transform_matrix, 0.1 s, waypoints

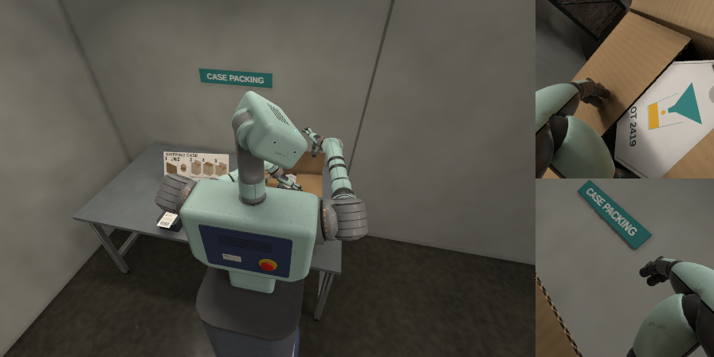R 697 -106 457, 48 33 -81, 66 47 58, 81, tips 12 -31 89, 18 110 89, 3 111 91. L 468 -34 298, 0 -2 -100, 0 100 -2, 81, tips 13 31 89, 18 -110 90, 4 -111 90. Base. Camera -441 -128 1157, 75 16 -64, 20 -98 0
right matrix: -0.575 0.664 0.478 0.697 0.818 0.469 0.333 -0.106 -0.003 0.583 -0.813 0.457; gripper: 0.081; thumb: 0.012 -0.031 0.089; index: 0.018 0.110 0.089; middle: 0.003 0.111 0.091
left matrix: -1.000 -0.003 0.000 0.468 -0.003 1.000 -0.015 -0.034 0.000 -0.015 -1.000 0.298; gripper: 0.081; thumb: 0.013 0.031 0.089; index: 0.018 -0.110 0.090; middle: 0.004 -0.111 0.090
base: 0.000 0.000 0.000

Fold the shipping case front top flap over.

right matrix: -0.684 0.596 0.421 0.637 0.730 0.559 0.394 -0.100 -0.001 0.577 -0.817 0.436; thumb: 0.012 -0.032 0.088; middle: 0.003 0.110 0.091
left matrix: -1.000 -0.009 -0.006 0.468 -0.009 1.000 -0.006 -0.034 0.006 -0.006 -1.000 0.294; thumb: 0.014 0.030 0.090; index: 0.018 -0.110 0.089; middle: 0.003 -0.108 0.093
base: 0.000 -0.001 0.000
